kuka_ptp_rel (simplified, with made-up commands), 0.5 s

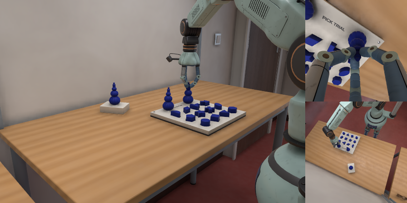R joints 28 47 64 4 62 57, 546 -301 110, 0 0 -100, 5 -100 0, 9, tips 0 -9 146, 11 10 145, -13 5 146. Torso joints 276. Base. Camera -130 612 365, 67 -68 -29, -71 -70 0

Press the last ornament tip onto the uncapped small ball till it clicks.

PTP_REL {A1 0.07, A2 -0.73, A3 0.12, A4 -0.02, A5 0.60, A6 -0.02}
GRIP(50.5)
SET_thumb({thumb_x 0.0, thumb_y -22.4, thumb_z 0.4})
SET_index({index_x 17.0, index_y 7.0, index_z 1.2})
SET_middle({middle_x -15.2, middle_y 11.4, middle_z 0.5})
